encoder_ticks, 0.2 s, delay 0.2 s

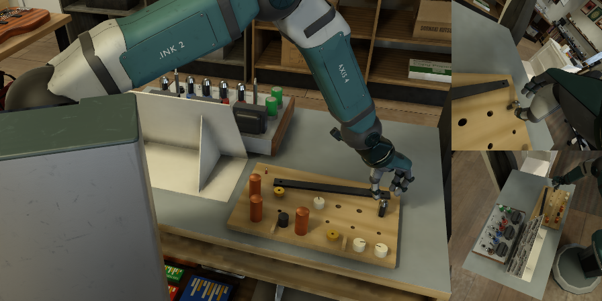R joints 81 63 89 -8 0, 179 -624 95, 0 0 -100, 17 -99 0, 34, tips 15 22 124, 23 71 126, 7 72 125. Torso joints 789. Base. Camera -492 -138 767, 80 -14 -59, -20 -98 -3
2964,2759,3058,1951,2045,34,15,22,124,23,71,126,7,72,125,789,0,0,2048

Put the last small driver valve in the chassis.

2964,2817,3024,1928,2046,34,15,22,124,24,72,125,7,72,125,789,0,0,2048
